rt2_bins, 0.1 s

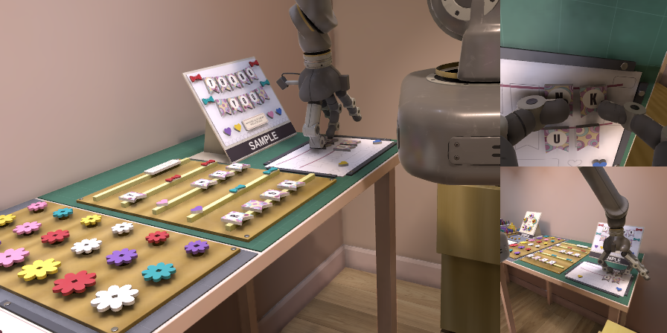R 337 -458 5, -3 -12 -99, -25 -96 12, 28, tips 0 -27 156, 30 122 160, 0 25 160, -30 124 157. Camera 151 700 321, 29 -91 -30, -96 -28 -9

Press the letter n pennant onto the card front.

0 128 128 128 128 128 128 205 128 128 129 128 128 128 128 128 128 128 128 128
